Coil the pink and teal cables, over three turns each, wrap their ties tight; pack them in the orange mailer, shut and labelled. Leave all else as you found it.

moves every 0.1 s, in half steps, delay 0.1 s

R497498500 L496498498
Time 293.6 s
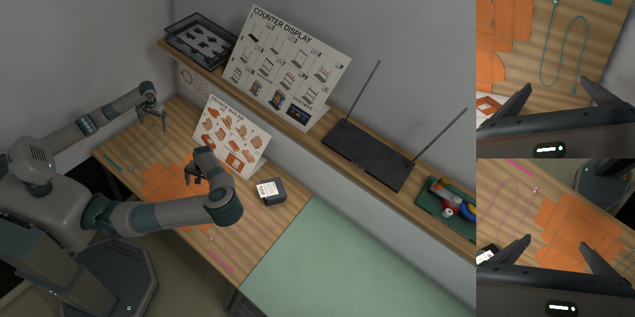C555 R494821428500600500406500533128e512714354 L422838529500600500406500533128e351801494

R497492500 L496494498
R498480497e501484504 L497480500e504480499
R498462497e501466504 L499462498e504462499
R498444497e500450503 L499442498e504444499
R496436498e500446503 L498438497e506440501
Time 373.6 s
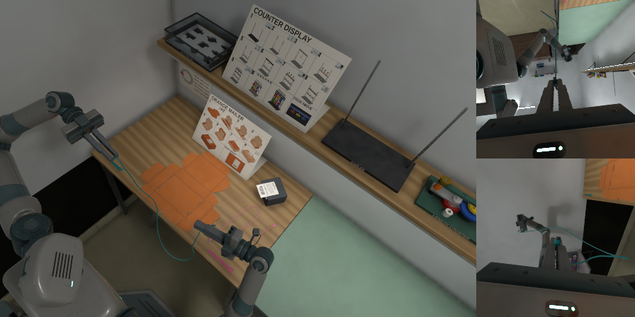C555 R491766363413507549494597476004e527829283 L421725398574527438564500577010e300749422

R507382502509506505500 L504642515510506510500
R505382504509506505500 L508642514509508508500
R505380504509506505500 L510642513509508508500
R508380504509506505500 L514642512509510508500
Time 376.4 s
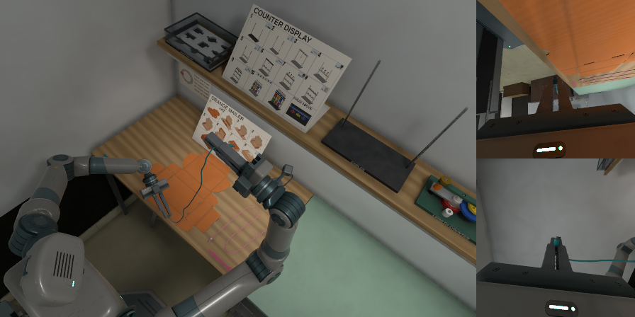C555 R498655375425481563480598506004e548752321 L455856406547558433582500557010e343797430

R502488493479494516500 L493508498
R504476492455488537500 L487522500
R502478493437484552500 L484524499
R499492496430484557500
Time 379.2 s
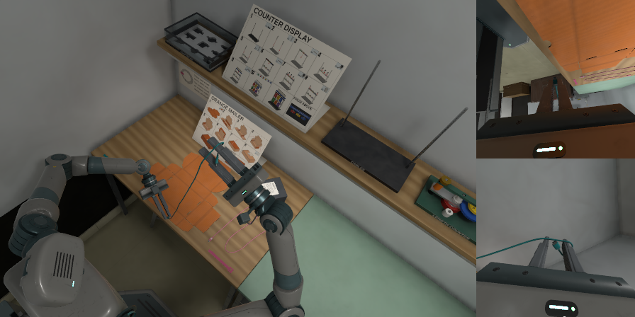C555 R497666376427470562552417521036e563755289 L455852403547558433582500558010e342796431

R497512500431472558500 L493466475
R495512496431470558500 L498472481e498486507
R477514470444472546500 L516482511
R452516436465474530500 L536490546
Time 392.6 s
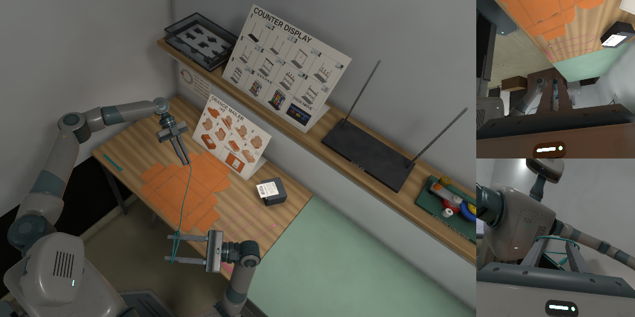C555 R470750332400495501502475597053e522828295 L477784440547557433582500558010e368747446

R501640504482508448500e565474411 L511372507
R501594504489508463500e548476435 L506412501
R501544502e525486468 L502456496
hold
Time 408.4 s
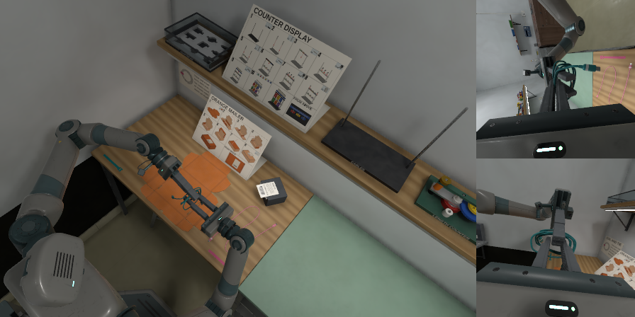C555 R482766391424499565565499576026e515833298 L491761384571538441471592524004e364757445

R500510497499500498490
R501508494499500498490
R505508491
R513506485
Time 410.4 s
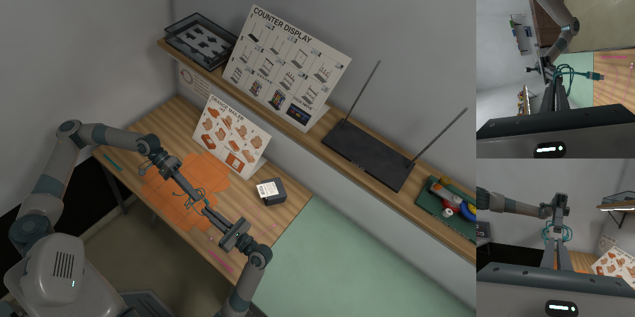C555 R498768378424499565565499576007e522832286 L491761384571538441471593524004e364757445

hold
hold
hold
hold
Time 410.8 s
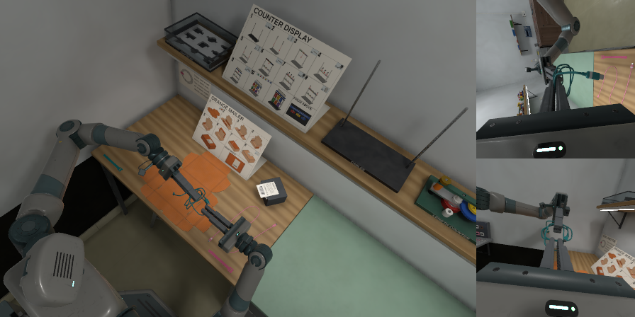C555 R498768378424499564564499576008e521832286 L491761384571538441471593524004e364757445

R501502494 L496500498
R502504493497500500500 L492500499500502500500
hold
hold
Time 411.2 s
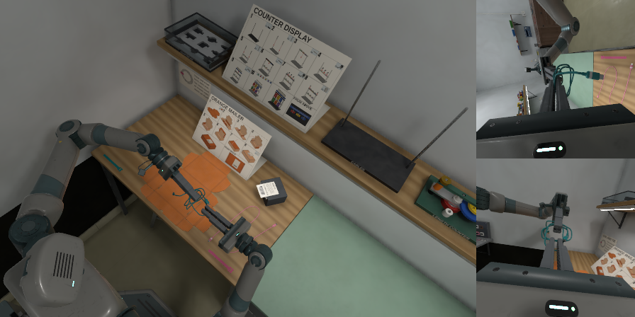C555 R498768378424499564564499576008e521832285 L491761384571538441471593524004e364757445

hold
hold
R496500501499500498509
R489500506499500498519
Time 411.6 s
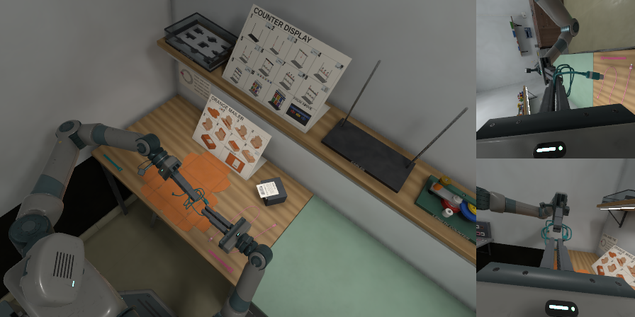C555 R498768378423500564564500577008e522832285 L491761384571538440471593524004e364758445

R483498511
R480498513500500500511
R477498516
R475498517500500500508
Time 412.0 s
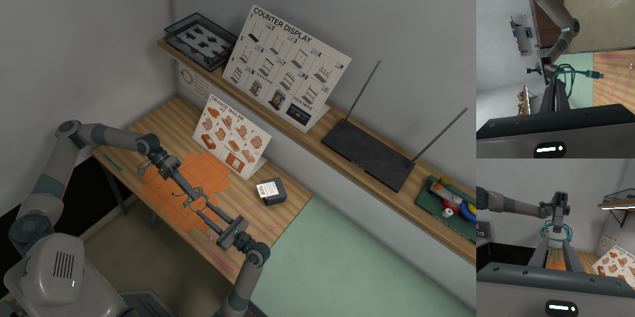C555 R495768380423500564564500577037e521832287 L490761384571538440471593524004e363758445

R475498517
R475498517500502500506
R475500517
R475500517
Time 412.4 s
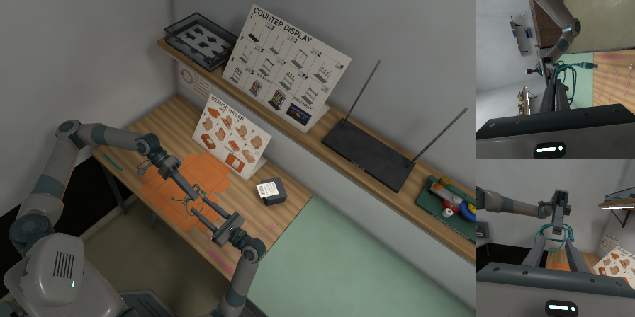C555 R491768383424500565565500576051e520832289 L490761384571538440471593524004e363758445

R478502514e485504519
R481500512
R488500507
hold
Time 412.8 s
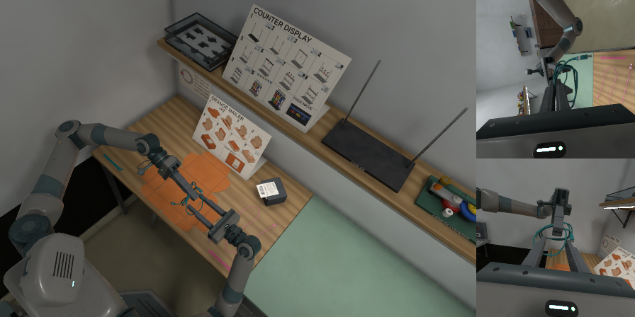C555 R488769386424500565565500576051e517833292 L490761384571538440471593524004e363758445

hold
hold
hold
hold
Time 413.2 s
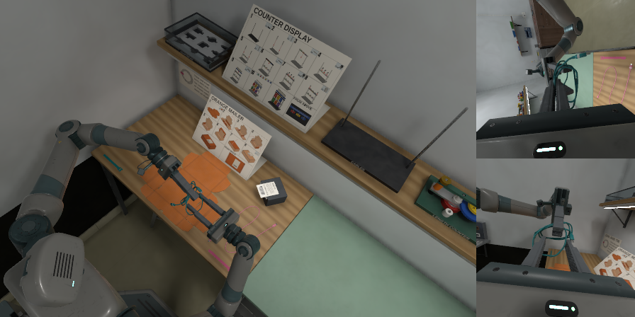C555 R487769387424500565565500576051e517833292 L490761384571538440471593524004e363758445

R504494502
R512492506
R521490504
R526490498
R532494485
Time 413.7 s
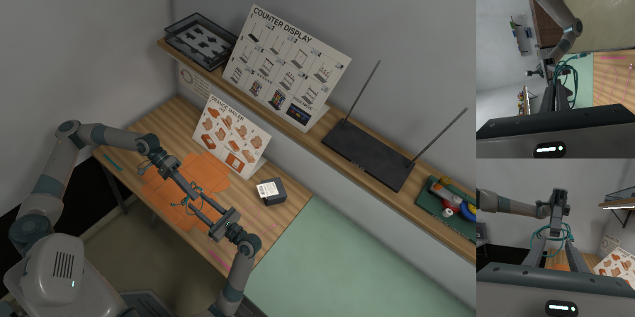C555 R489768388424500565565500576051e518832293 L490761384571538440471593524004e363758445

R535498473
R540500464
R546502459
R550502456e518496471
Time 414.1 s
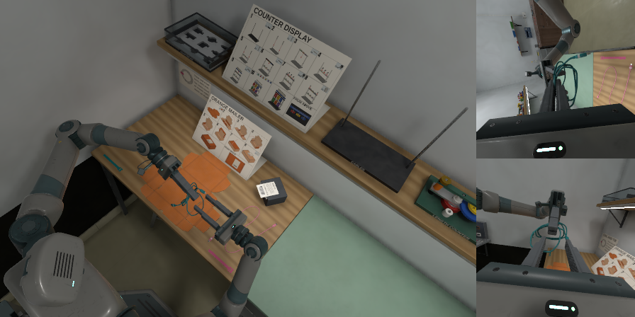C555 R495768384424500565565500576051e521831290 L490761384571538440471593524004e363758445

R550502456e516494472
R535500467
hold
hold
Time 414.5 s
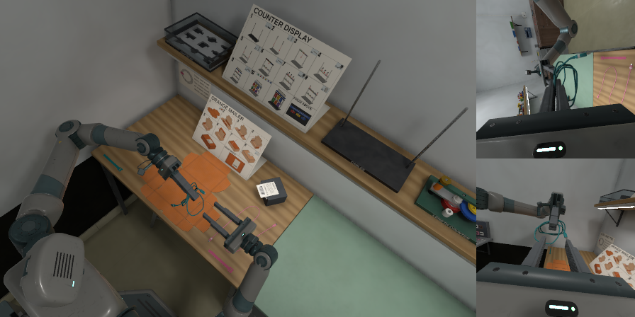C555 R503768377424500565565500576051e524830285 L490761384571538440471593524004e363758445

hold
hold
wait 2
R499498498
hold
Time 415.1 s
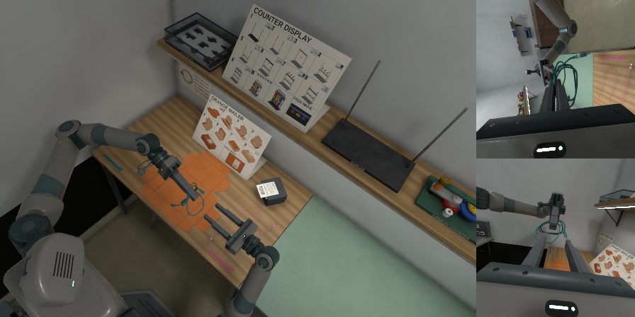C555 R504768377424500565565500576051e524830284 L490761384571538440471593524004e363758445

hold
B500500501
R499500498 B500500505
B500500509
B500500513
B500500514
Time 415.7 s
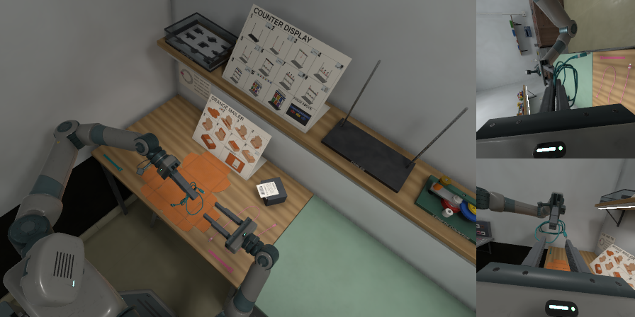C555 R503768378423500564564500577051e524830286 L489761385571538441471593524004e361758444

B500500513
B500500509
hold
B500500501
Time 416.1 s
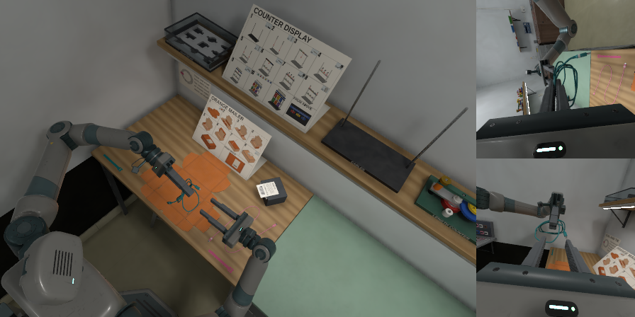C555 R499769382421500561561500579051e524830290 L485761388574538444470593523004e356758443

B500500501
hold
B500500502
B500500503
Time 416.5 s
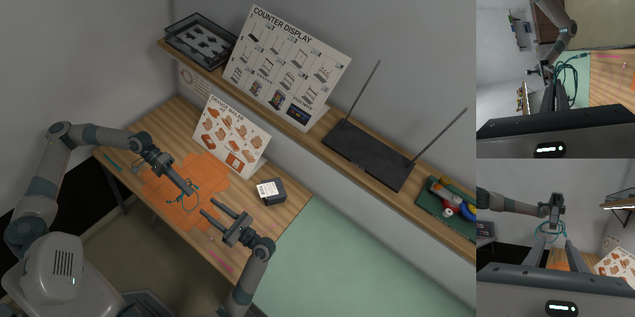C555 R499769382421500561561500579051e524830290 L485761388574538444470593523004e355758443

B500500504
B500500504
B500500504
B500500505
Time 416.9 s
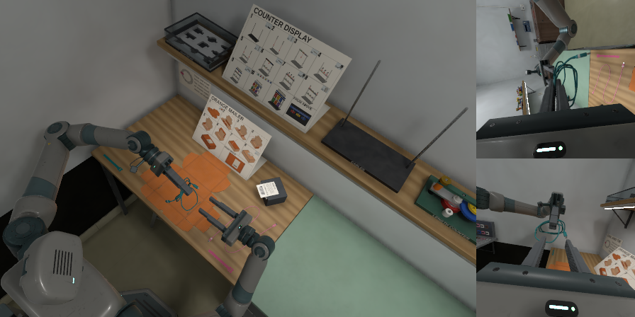C555 R498769383420500560560500580051e524830292 L484761389574538445470593522004e354758442

B500500505
B500500506
B500500506
B500500507
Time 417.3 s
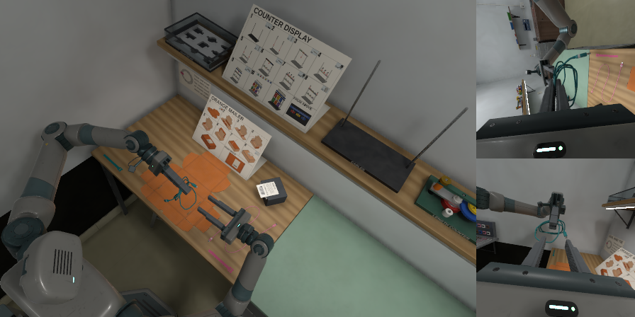C555 R497769384419500559559500581051e524830293 L483761390575538446469593522004e351758442

B500501507
B500501508
B500500508
B500500509
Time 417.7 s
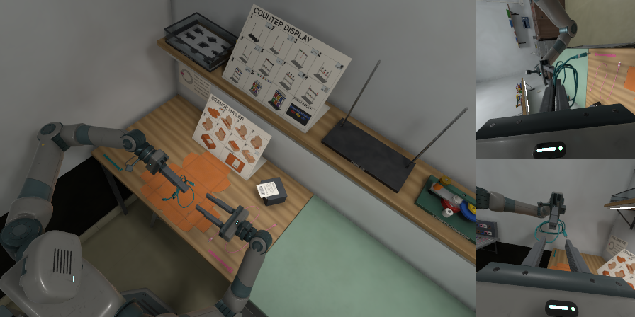C555 R494769387418500557557500582051e524830296 L480761392576538447469593521004e348758441

B501500509
B501500509
B500500509
B500500509
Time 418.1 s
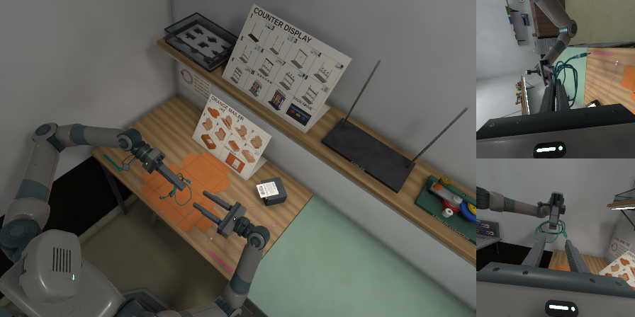C555 R492768389416500555555500584051e524830300 L478761394578538449468593520004e344758439

R498496497 B500500509
B500500509
B500500509
B500500509
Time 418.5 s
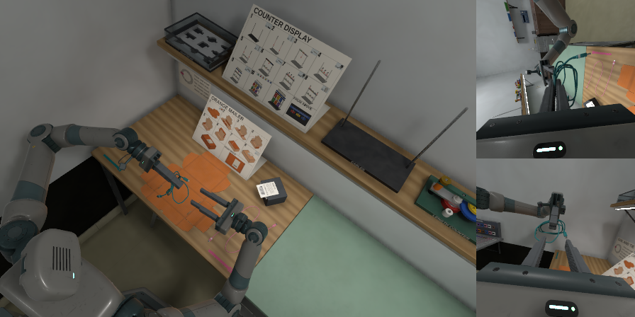C555 R489768391415500553553500585051e523830303 L475761396579538451468593520005e340758438

B500500509
B500500509
B500500509
B500500509
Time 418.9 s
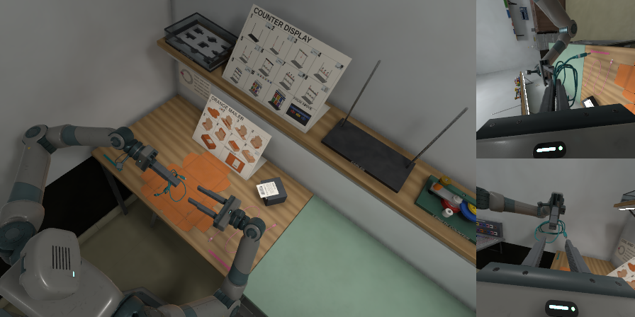C555 R486768394414500550550500586051e523830306 L472761398580538453467593519005e336758436

B500500509
B500500508
B500500508
B500500507
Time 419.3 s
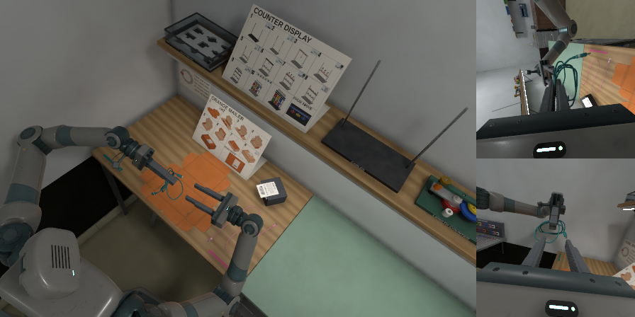C555 R484768396412500548548500588051e522830309 L469761400581538456467593518005e332758434

B500500507
B500500507
B500500507
B500500506
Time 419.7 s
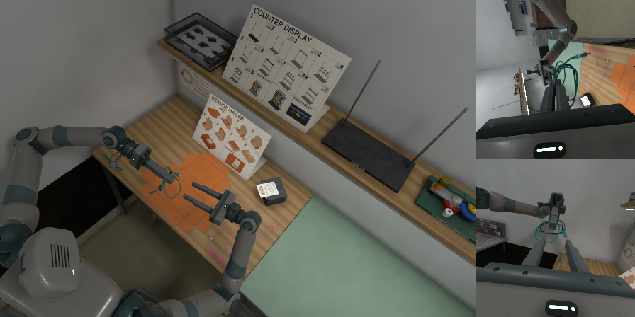C555 R481768398411500546546500589051e522830312 L466761401582538457466593517005e329758433

B500500505
B500500504
B500500504
B500500504
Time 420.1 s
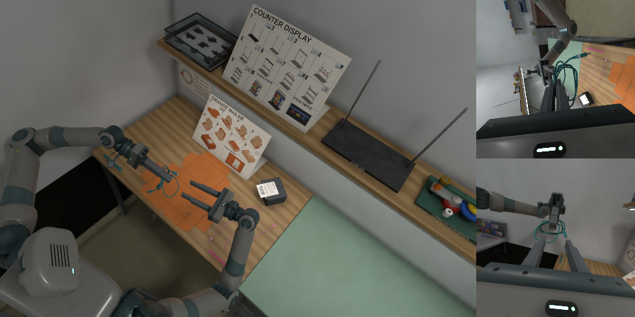C555 R479768399411500545545500589051e521830314 L465761402583538459466593517005e327758432

hold
B500500502
hold
B500500501
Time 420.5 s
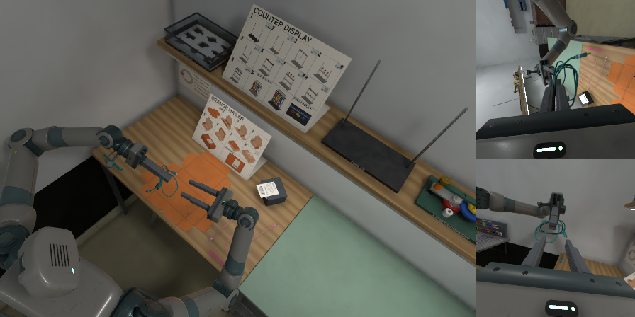C555 R479768400410500544544500590051e521830315 L464761403583538459466593516005e326758431

hold
B500500503
B500500507
B500501512
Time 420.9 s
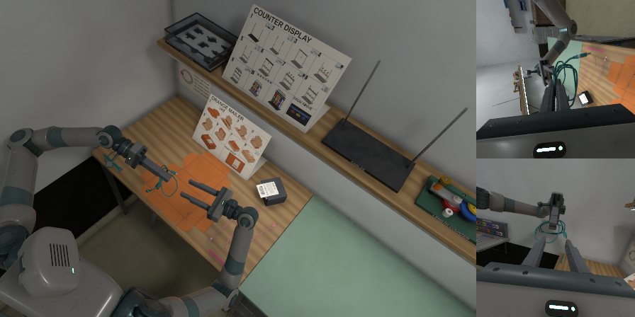C555 R478768400410500544544500590051e521830315 L463761403583538460466593516005e325758431

B500501514
B500500513
B500500509
hold
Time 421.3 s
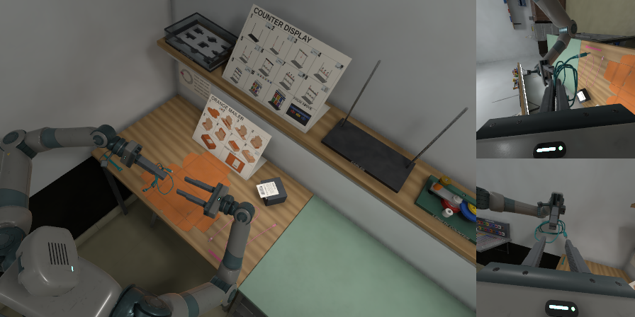C555 R473768403409500541541500591051e520830319 L458761406585538463465593515005e320758428

hold
B500499501
hold
B500500502
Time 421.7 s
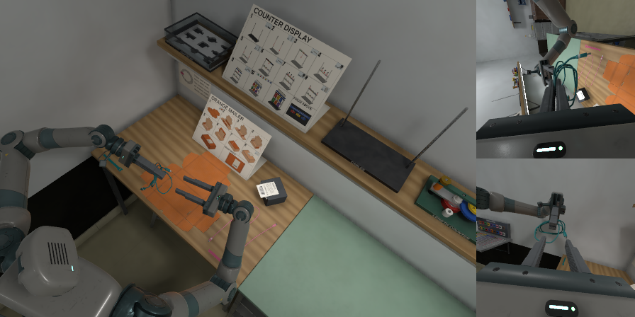C555 R473768403408500540540500592051e519830320 L458761406585538463465593515005e319758427

B500501503
B500500504
B500500504
B500500504
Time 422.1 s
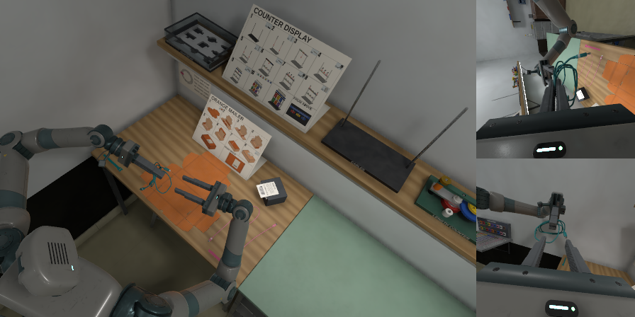C555 R472768404408500539539500592051e519830321 L457761406585538464465593514005e317758427

B500500505
B500500505
B500500506
B501500507
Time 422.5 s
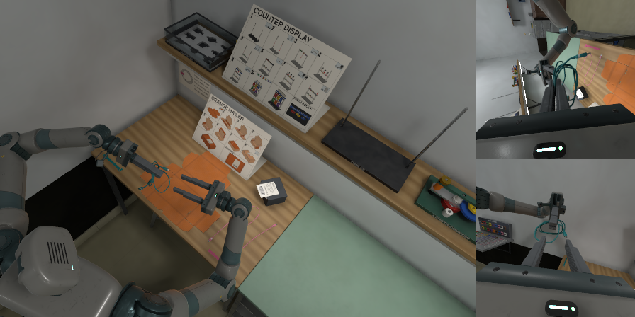C555 R470768405407500538538500593051e519830323 L455761407586538465465593514005e315758425

B501500507
B500500507
B500500508
B500500508
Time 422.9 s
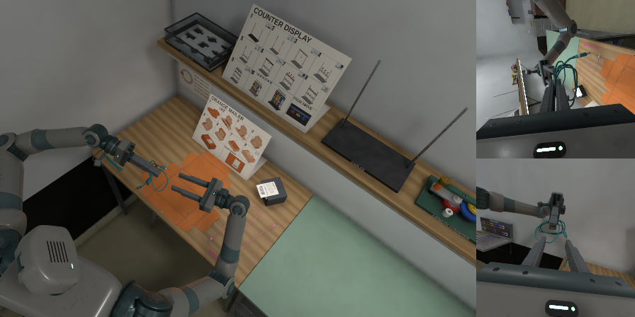C555 R468768406407500536536500593051e518830325 L453761408586538467465593513005e313758424

B500500508
B500500508
B500500509
B500500509
